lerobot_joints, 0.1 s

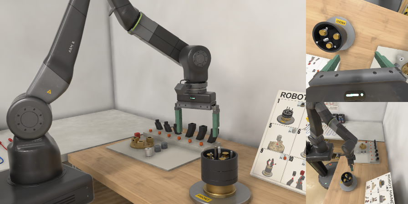R joints 30 36 89 0 55 -40, 444 -300 169, 0 0 -100, -18 98 -1, 110. Torso joints 529. Base. Camera -394 -896 466, 72 67 -19, 67 -74 -4
{"j1.pos": 30.2, "j2.pos": 35.7, "j3.pos": 88.6, "j4.pos": -0.3, "j5.pos": 55.4, "j6.pos": -40.1, "grip.pos": 100, "t1.pos": 528.8, "forward.pos": 0.0, "left.pos": 0.0, "turn_left.pos": 0.0}

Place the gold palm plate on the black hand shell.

{"j1.pos": 23.5, "j2.pos": 35.4, "j3.pos": 91.3, "j4.pos": 0.6, "j5.pos": 53.0, "j6.pos": -40.7, "grip.pos": 100, "t1.pos": 528.9, "forward.pos": -0.2, "left.pos": -0.1, "turn_left.pos": 0.0}
